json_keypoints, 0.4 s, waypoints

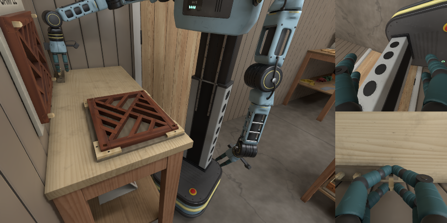R 427 -584 936, 5 -2 -100, 38 93 0, 0, tips 19 -5 130, 19 7 131, -19 11 131, -19 -11 131. L 26 232 562, -51 -32 -80, 84 -37 -39, 112, tips 19 66 131, 19 -66 131, -19 -66 131, -19 66 131. Base. Camera 766 324 1220, -70 -49 -52, -61 79 6
{"right": {"points": [421.3, -581.5, 1056.2, 423.7, -593.2, 936.3, 431.2, -574.7, 936.3], "thumb": [18.6, -5.3, 130.5], "index": [18.6, 7.5, 130.9], "middle": [-18.6, 11.0, 131.5], "ring": [-18.6, -11.0, 131.5]}, "left": {"points": [86.9, 270.0, 658.4, 81.5, 207.8, 536.6, -29.6, 256.4, 587.9], "thumb": [18.6, 66.0, 131.1], "index": [18.6, -66.1, 131.0], "middle": [-18.6, -66.1, 131.0], "ring": [-18.6, 66.0, 131.1]}, "base": [0.0, 0.0, 0.000]}

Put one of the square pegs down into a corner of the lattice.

{"right": {"points": [415.2, -423.8, 1073.5, 413.3, -435.4, 953.7, 426.8, -420.6, 953.7], "thumb": [18.6, -3.4, 130.2], "index": [18.6, 3.6, 129.3], "middle": [-18.6, 5.5, 129.4], "ring": [-18.6, -5.6, 129.4]}, "left": {"points": [87.0, 270.0, 658.4, 81.6, 207.7, 536.6, -29.6, 256.3, 587.9], "thumb": [18.6, 66.1, 131.0], "ring": [-18.6, 66.1, 131.0]}, "base": [0.0, 0.1, 0.000]}
